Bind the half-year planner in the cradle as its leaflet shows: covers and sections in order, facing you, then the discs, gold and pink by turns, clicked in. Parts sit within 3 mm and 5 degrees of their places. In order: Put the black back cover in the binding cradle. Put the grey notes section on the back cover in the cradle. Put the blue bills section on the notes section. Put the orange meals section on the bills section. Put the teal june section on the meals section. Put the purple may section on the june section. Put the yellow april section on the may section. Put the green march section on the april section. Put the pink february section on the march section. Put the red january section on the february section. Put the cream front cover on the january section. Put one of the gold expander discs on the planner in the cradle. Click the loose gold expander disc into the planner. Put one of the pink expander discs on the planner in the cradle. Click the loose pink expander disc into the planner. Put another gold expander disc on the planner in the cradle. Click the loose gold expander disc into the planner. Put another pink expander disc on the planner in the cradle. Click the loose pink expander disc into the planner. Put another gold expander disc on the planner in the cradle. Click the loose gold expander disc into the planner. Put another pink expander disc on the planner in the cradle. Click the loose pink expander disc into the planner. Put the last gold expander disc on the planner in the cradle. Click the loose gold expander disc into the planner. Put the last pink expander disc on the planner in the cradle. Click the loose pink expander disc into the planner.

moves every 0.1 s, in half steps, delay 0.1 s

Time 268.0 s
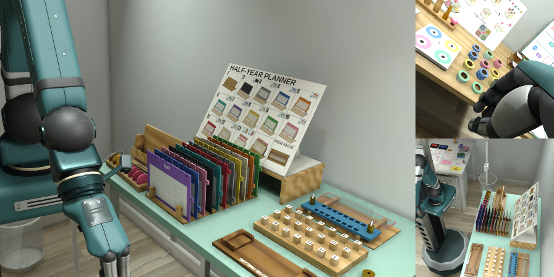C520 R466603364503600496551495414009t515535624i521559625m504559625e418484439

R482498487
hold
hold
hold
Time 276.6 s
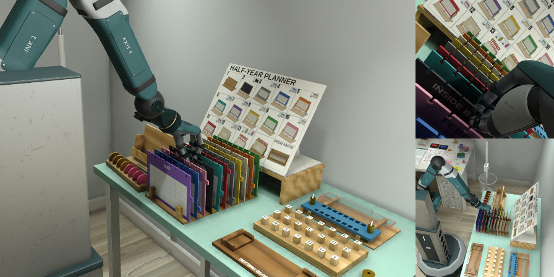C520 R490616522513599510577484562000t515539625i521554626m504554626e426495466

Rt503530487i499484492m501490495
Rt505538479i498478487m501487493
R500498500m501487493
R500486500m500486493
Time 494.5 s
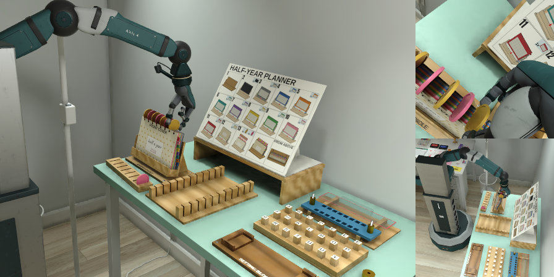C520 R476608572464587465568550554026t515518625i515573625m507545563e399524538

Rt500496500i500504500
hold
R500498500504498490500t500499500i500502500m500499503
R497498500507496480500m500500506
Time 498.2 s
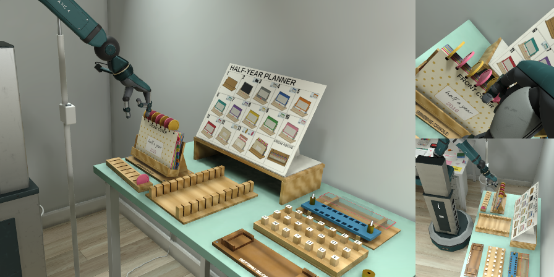C520 R444602570501599487580507560035t515512624i515581625m506543574e363490526

R450600496505502497500
R450600496505502497500
R452596497505500497500
R462576498505500497500
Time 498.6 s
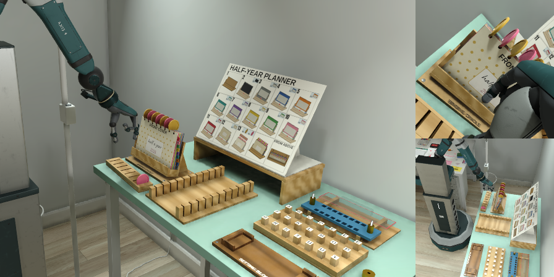C520 R434623569503600492581502559035t515512624i515581625m506543574e369494530

R474550499
R486524498
hold
hold
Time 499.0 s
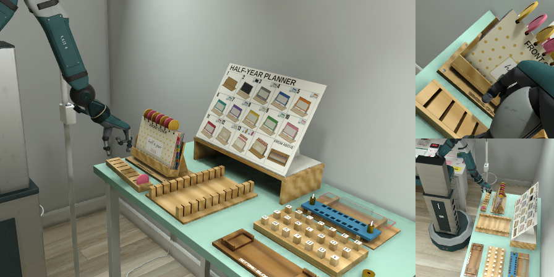C520 R429632569504600494581500559035t515512624i515581625m506543574e375499535

hold
B496500500
B485500500
B470500500
B456500500
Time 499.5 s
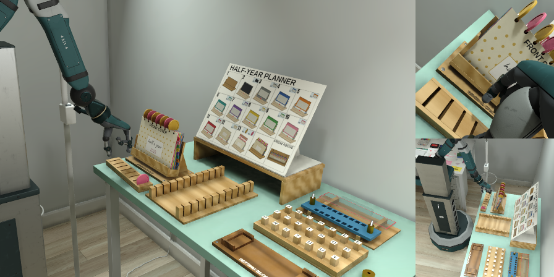C520 R430632568505600493581500559035t515512624i515581625m506543574e377499533

B448500499
B444500499
B446500499
B453500500
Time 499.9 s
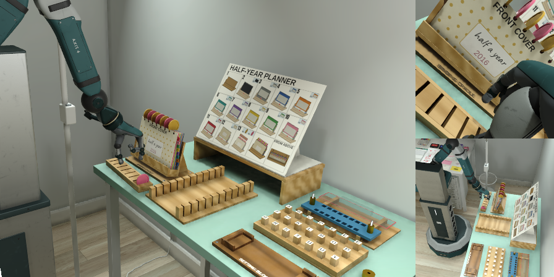C520 R444632551504600493581500559035t515512624i515581625m506543574e390499517

B465500500
B480500500
hold
hold
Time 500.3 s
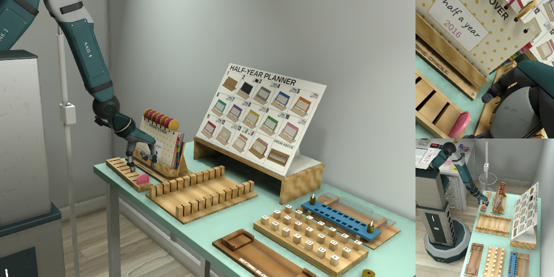C520 R454632539504600494581500559035t515512624i515581625m506543574e400499505

hold
hold
hold
hold
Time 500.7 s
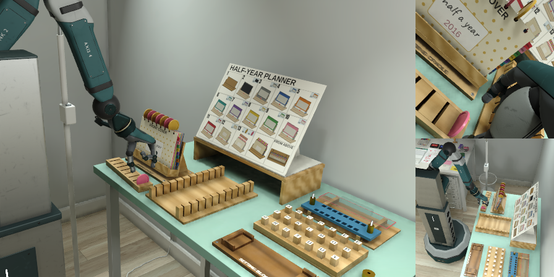C520 R454632539504600493581500559035t515512624i515581625m506543574e400499505

R499512502
R497522503
R497518503
R500506503501500498500
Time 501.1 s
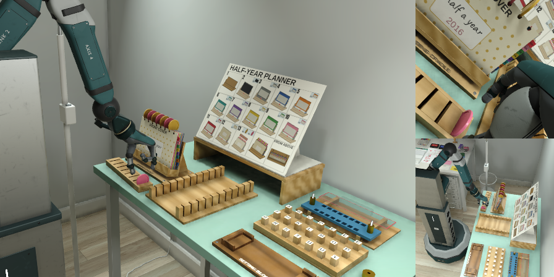C520 R454635539504600494581500559035t515512624i515581625m506543574e402500506

hold
hold
R500518500
R498534499499500502500
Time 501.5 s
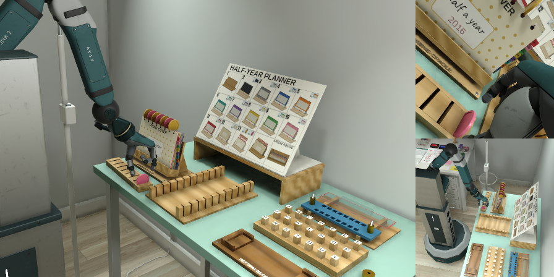C520 R454635540505600494581500559035t515512624i515581625m506543574e402501506

R501534498
R500524500
R498516499
R500510500
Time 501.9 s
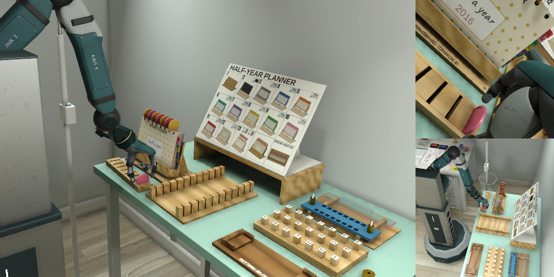C520 R454642539504600494581501559035t515512624i515581625m506543574e407505509

hold
hold
Rt500505500i500495500
hold
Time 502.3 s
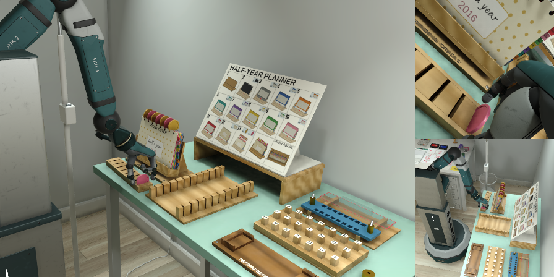C520 R454643539504600494581500559035t515512624i515581625m506543574e408506509

Rt500505500i500495500
Rt500504500i500496500
Rt500504500i500496500
Ri500496500
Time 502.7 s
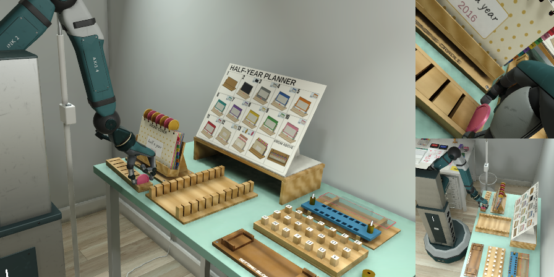C520 R454643539504600494581500559027t515517624i515575625m506543574e408506509

Rt500501500i500499500
Rt500505499i500496499m500500499
Rt501509499i501492499m500500497
Rt501510499i501491499
Rt501510499i501490499m500500497
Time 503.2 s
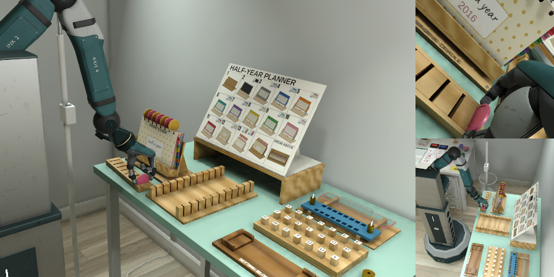C520 R454643539504600494581500559025t515519624i515574625m506544572e408506509

R500496500t501511498i501489498m500500497
R500490500m500500497
R500484500m500500497
R500480500
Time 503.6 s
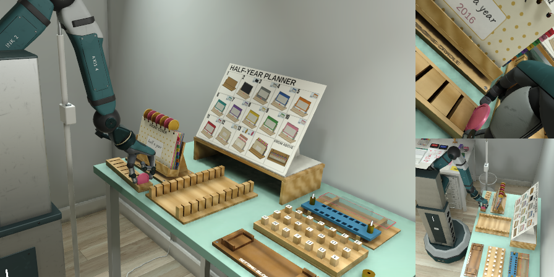C520 R454642539504600494581500559024t515519624i516573625m506544568e407505509

R500472500m500500497
R500466500
R500462500m500500497
R500462500
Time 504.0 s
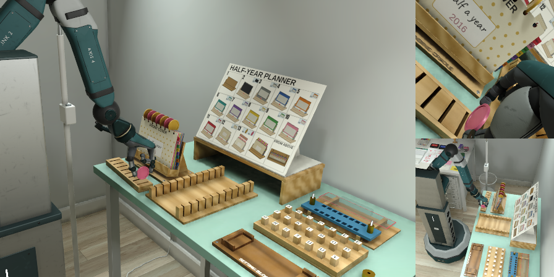C520 R454635539504600494581500559024t515519624i516573625m506544565e403501507

R500476500
R500492500m500501499
hold
hold
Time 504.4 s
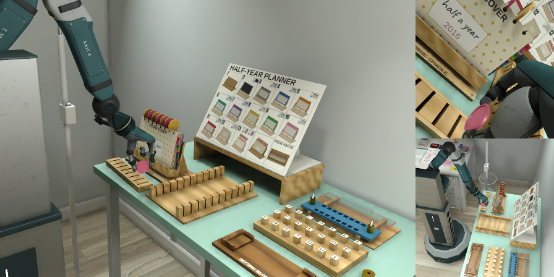C520 R454631539504600494581500559024t515519624i516573625m506544563e399498504

R509472511
R520442523500498500500
R527420529500496500500
R531410535499496502500
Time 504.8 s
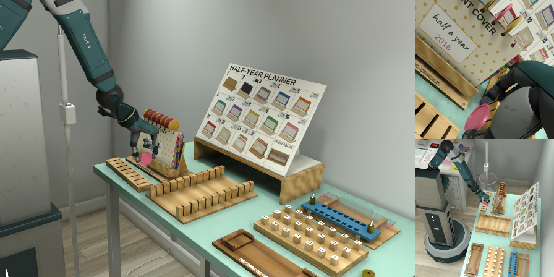C520 R457623542504600494580500560025t515519624i516573625m506545563e396496503

R535406539
R540412543499498502500
R552436556499496502500
R563462571499494502500
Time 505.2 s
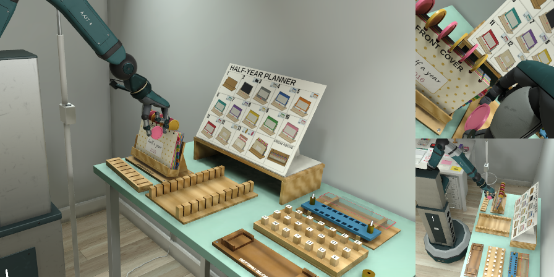C520 R465604551503600493579502562025t515519624i516573625m506545563e388491499

R572486579499494502500
R567498575499496502500
R541512550
R516520522
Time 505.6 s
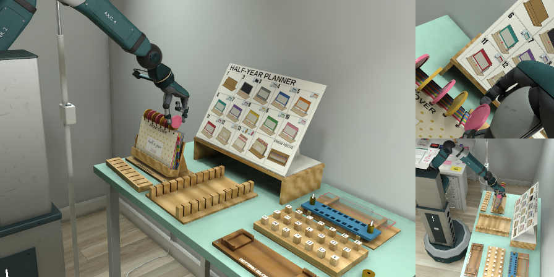C520 R479601566502600492576504565025t515519624i516573625m506545563e397498507

R503514505501500498500
hold
hold
hold
hold
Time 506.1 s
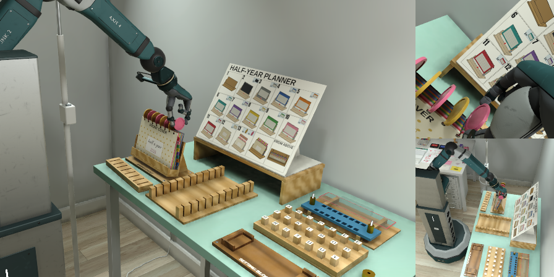C520 R480604568502600492576504565025t515519624i516573625m506545563e400500509

hold
hold
R501500498
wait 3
R498504499
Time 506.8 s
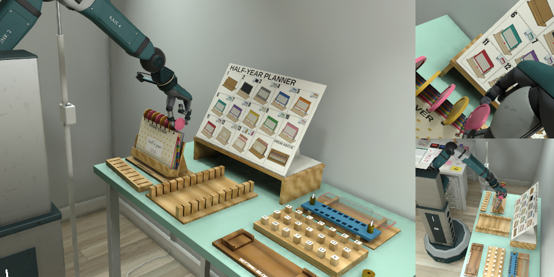C520 R480604568502600492576504565025t515519624i516573625m506545563e400500509

R498506499
R498508499
R498508499
R498508499
